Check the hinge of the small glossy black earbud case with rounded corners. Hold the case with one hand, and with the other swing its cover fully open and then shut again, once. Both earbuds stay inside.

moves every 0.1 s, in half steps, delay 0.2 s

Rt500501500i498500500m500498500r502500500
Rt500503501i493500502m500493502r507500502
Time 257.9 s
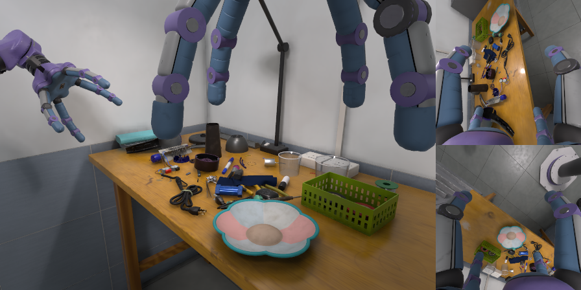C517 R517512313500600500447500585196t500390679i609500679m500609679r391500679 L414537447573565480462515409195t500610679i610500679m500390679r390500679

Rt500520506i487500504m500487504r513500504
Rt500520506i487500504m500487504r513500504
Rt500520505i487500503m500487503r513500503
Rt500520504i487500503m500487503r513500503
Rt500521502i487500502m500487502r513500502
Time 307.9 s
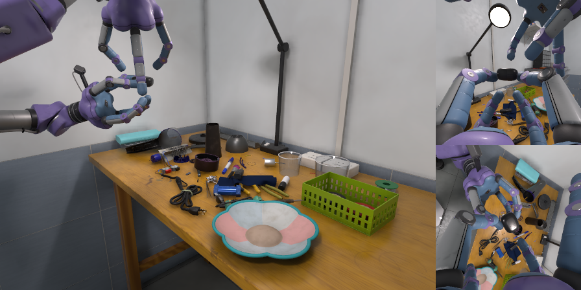C517 R452504441489591541592493539068t500457679i646500658m500544679r357500661 L450524449596473492476433429045t500536679i539495678m500472675r473500675

R498498488492478489500 Lt500490496i486511495
Rr497500497 Lt500490496
Lt500489496i485511494m500501500r501500500
R502500500r501500500
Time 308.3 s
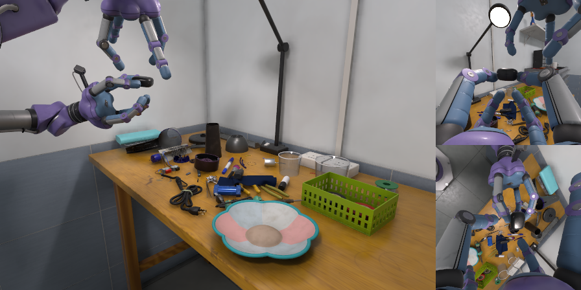C517 R452503437491595531577487562068t500457679i646500658m500544679r354500657 L450524449596473492476433429041t500536679i539495679m500475673r476500673

Rt500508501i503500496m500508500r497500497
Rt500507502i494500505r508500506
Rt500507502i489500509m500508500r511500509 Lt500491496i487511495m500498501r498500501
Rt500507501i489500509m500506500r511500509 Li488510496m500497501r497500501
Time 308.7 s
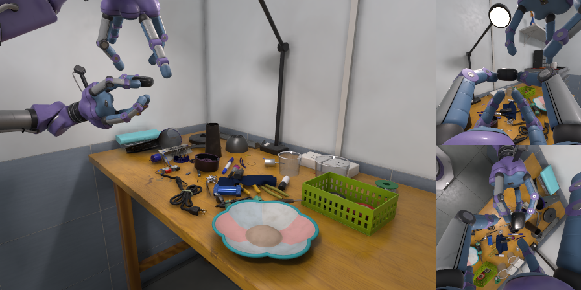C517 R452503437491595531577487562067t500462680i646500657m500549679r354500657 L450524449596473492476433429040t500536679i539495678m500476673r477500673

Rt500508501i489500508r511500508 Lt500492496i489510496r496500501
Rt500510500i488500508r512500508 Lt500492497m500497501r497500501
Rt500512498i488500507r512500507 Lt500491496i488510495m500500501r500500501
Ri488500507r512500507 Lt500487494i483511493m500504498r505500498
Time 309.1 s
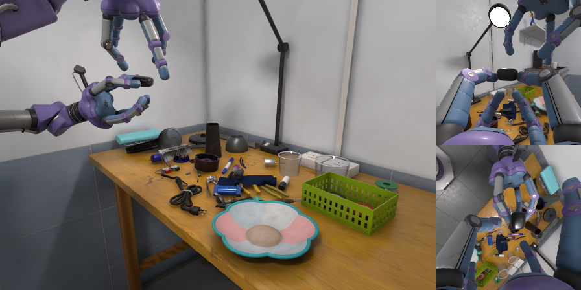C517 R452503437491595531577487562065t500470681i633500667m500554679r367500667 L450524449596473492476433429043t500536679i539495678m500473674r474500674

Ri488500506r512500506 Li482511493m500506497r506500497
Ri487500506r513500506 Lt500488495i484511494m500504498
Ri487500506r513500506 Li484512494r501500500
Ri487500505r513500505
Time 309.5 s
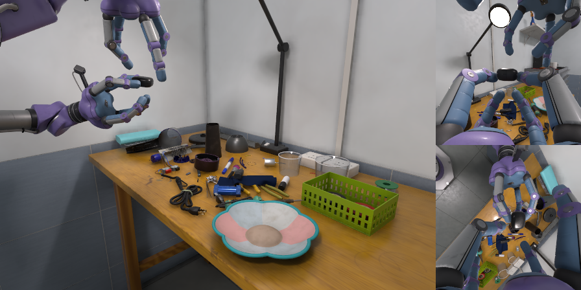C517 R452503437491595531577487562056t500480679i619500675m500555679r381500675 L450524449596473492476433429039t500535678i538495678m500477673r478500673

Ri487500505r513500505
Rt500508499i487500504r513500504
Rt500517492i487500504r513500504 Lt500489496i485513495m500499501r499500500
Rt500520488i487500503r513500503
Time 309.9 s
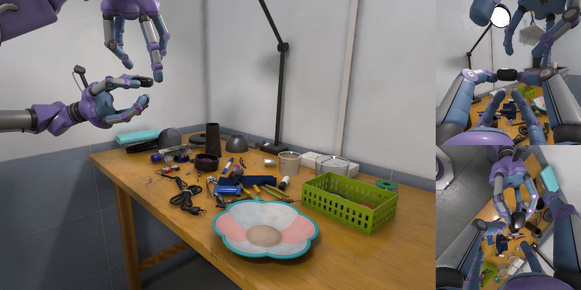C517 R452503437491595531577487562055t500480679i603500682m500555679r397500682 L450524449596473492476433429039t500536678i538495678m500477673r478500673

Rt500520486i487500503r513500503 Lt500490496i486512495m500498501
Rt500516488i488500502r513500502 Li487512495m500498501r498500501
Rt500513490i490500501r514500502 Lt500491496i488511495m500497501r497500501
Rt500512491i493500500r514500501 Lt500492497i489511496m500497501r496500502
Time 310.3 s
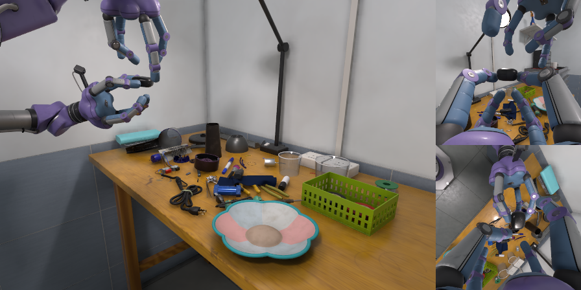C517 R452503437491595531577487562032t500504666i588500686m500555679r412500686 L450524449596473492476433429040t500536679i538495679m500476674r477500673

Rt500512488i494500500r514500501 Lm500497501
Rt500508492i495500500r514500500 Lr499500501
Rt500503496i495500500r513500500 Lt500491497i488511496m500501500r501500500
Rt500500498i496500499r513500499
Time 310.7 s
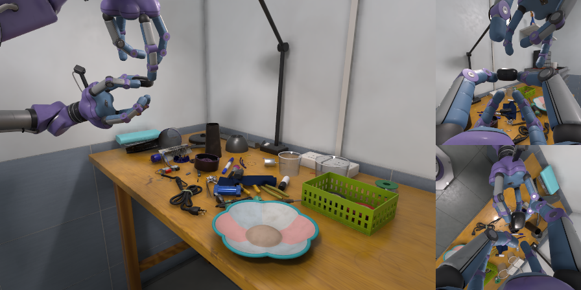C517 R452503437491595531577487562015t500520653i579500686m500555679r428500687 L450524449596473492476433429044t500536679i538495679m500473675r474500675

Rt500500498i496500499r513500499
Rt500501497i496500499r513500498 Li489511496m500499500r499500500
Rt500498500i503500498r495500498 Lt500493497i491510497m500497501r497500501
Rt500485517i495500499r513500497 Li492509497m500496501r496500501
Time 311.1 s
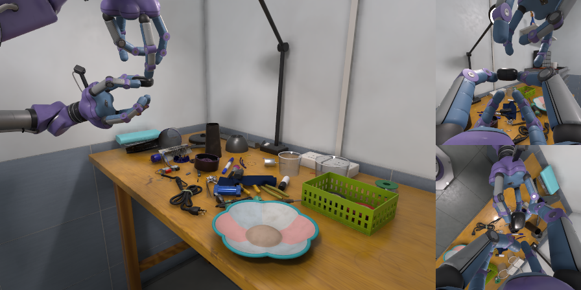C517 R452503437491595531577487562014t500522649i573500685m500555679r446500686 L450524449596473492476433429043t500536679i539495679m500474675r475500675

Rt500492504i494500499r513500497 Lt500494497m500496501
Rt500492504i492500499r513500497 Lt500493497i491509496m500499500r499500500
Rt500492504i494500499r513500497 Lt500490496i487510495m500503499r503500499
Rt500492504i495500499r512500496 Lt500486495i483510493m500508497r508500497
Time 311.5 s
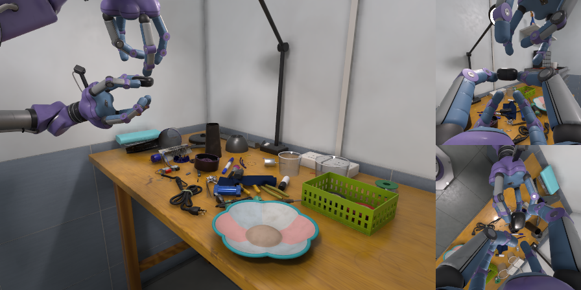C517 R452503437491595531577487562023t500513657i568500684m500555679r456500683 L450524449596473492476433429047t500537679i539495679m500470676r471500676

Rt500492504i495500499r511500497 Lt500485494i481511492m500509496r509500496
Rt500492503i496500498 Lt500487494i482511493m500506497
Rt500492503i497500498 Lt500490495i484512494m500501500r501500499
Rt500492503i497500498 Lt500491496i487512495m500496502r496500502
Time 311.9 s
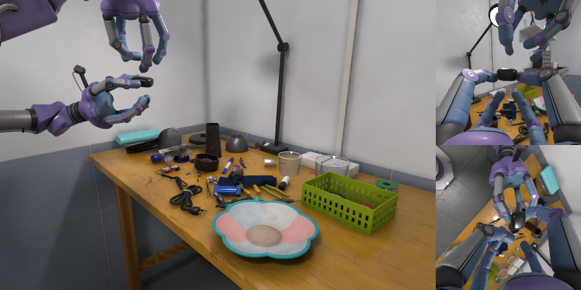C517 R452503437491595531577487562032t500504660i562500683m500555679r469500679 L450524449596473492476433429038t500535679i538494678m500478672r479500673

Rt500492503i496500498 Lt500492497i489512496m500494503r494500503
Rt500492502i496500498 Lt500492497
Rt500492502i496500498
Rt500505501r505500500
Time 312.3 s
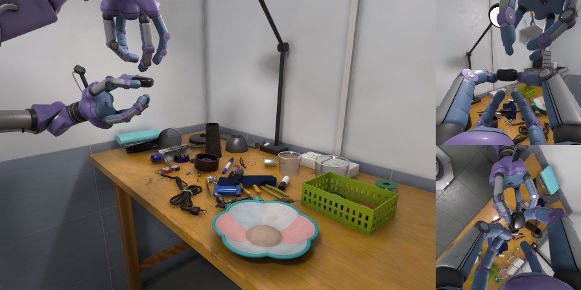C517 R452503437491595531577487562042t500493665i558500680m500555679r470500679 L450524449596473492476433429042t500536679i538494678m500474674r476500674

Rt500514493r508500498
Rt500516489r512500495
Rt500515488r512500494
Rt500514487r511500494
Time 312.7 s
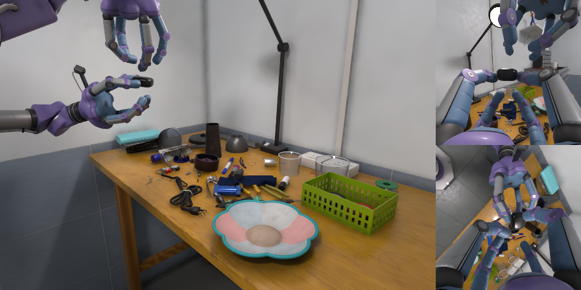C517 R452503437491595531577487562036t500499662i555500678m500555679r475500678 L450524449596473492476433429044t500536679i538495678m500473675r474500675

Rt500514487r511500494
Rt500513487r511500493
Rt500511489r510500493
Rt500510490r510500493
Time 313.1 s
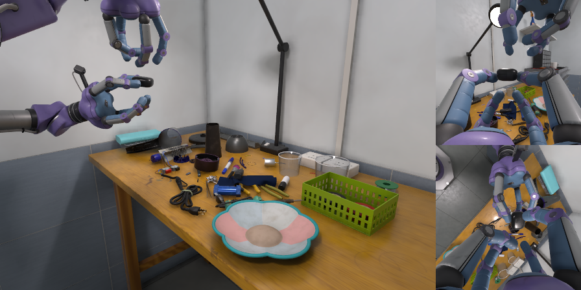C517 R452503437491595531577487562017t500519644i555500678m500555679r491500670 L450524449596473492476433429044t500536679i538495678m500473675r474500675

Rt500509492r510500492
Rr509500492
Rr509500492
Rr509500491
